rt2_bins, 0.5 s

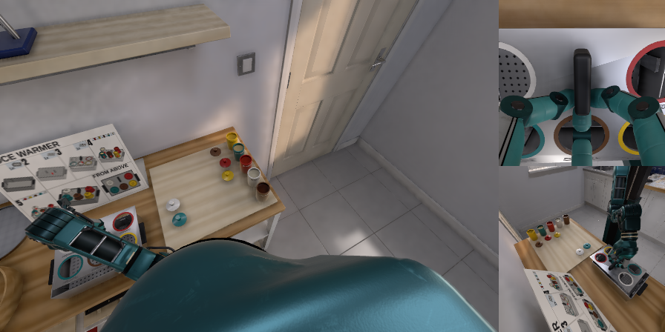R 461 352 976, 12 -1 -99, -51 -86 -5, 7, tips 0 -14 151, 12 7 152, -6 4 150. Base. Camera 95 -31 1606, 52 -26 -82, -45 -89 0

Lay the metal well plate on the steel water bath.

0 124 142 122 128 128 128 223 129 128 128 129 128 129 128 129 129 128 128 128
